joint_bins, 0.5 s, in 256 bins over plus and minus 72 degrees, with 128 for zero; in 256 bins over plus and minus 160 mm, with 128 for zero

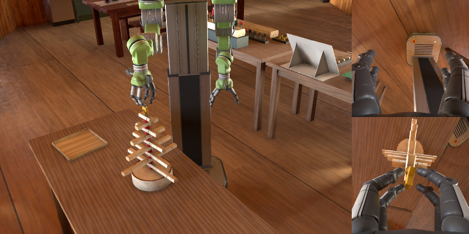R joints 5 47 52 13 122 146 -21, 659 -249 423, -1 0 -100, -75 67 0, 23, tips 19 -20 147, 18 20 147, -18 19 147, -18 -19 147. L joints -8 -45 31 125 123 144 -139, 252 173 186, 0 0 -100, 0 -100 0, 126, tips 18 74 147, 18 -74 147, -18 -74 147, -18 74 147. Torso joints 827. Base. Camera 2102 -140 1131, -88 2 -48, 5 100 -6

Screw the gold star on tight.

128 126 127 130 129 126 129 39 128 131 129 128 126 128 128 126 128 128 128 128 128 128 128 128 128 128 128 255 128 128 128 128 128 128 128 128 128 128 128 128 128 128 128 128
